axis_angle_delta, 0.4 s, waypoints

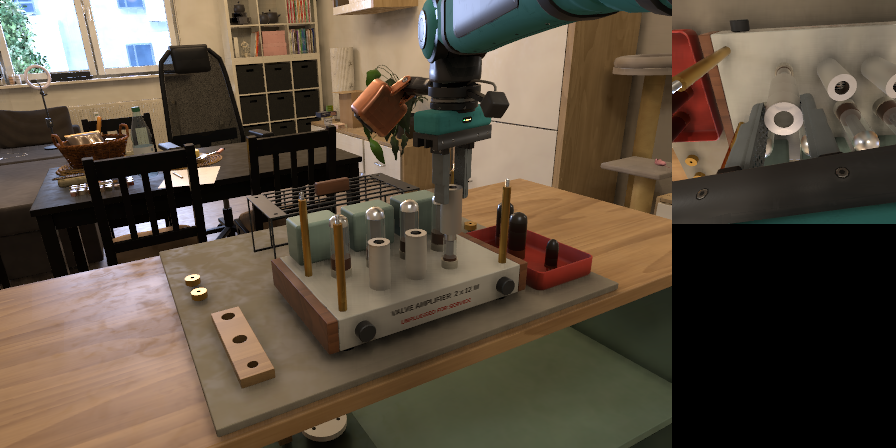R 487 -421 191, 0 0 -100, 20 98 0, 30. Camera 146 176 399, 65 -67 -35, -73 -68 -6

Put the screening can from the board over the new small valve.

position: 0.1 0.0 -4.2; rotation: 0.08 -0.38 -0.92 0.4; gripper: 2.5
